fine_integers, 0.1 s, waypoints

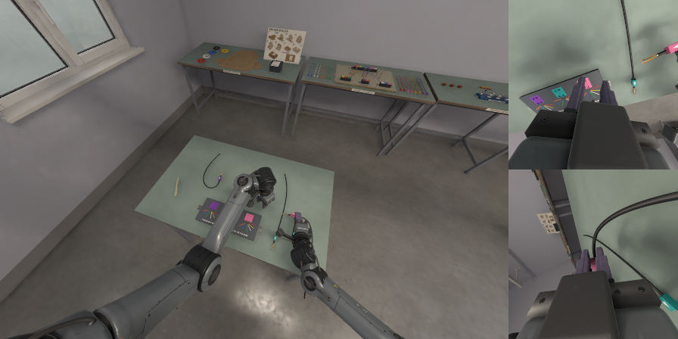R 567 -73 92, 87 16 -47, -46 -8 -88, 14. L 564 101 129, 0 1 -100, -53 -85 0, 30. Base. Camera 229 24 866, 55 19 -81, 33 -94 0
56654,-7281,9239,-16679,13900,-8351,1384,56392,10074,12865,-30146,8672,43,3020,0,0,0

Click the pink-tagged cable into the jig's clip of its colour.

57265,-5683,9677,-16587,10229,-7373,0,56730,5873,12667,-30142,8772,1,3020,2,-1,0
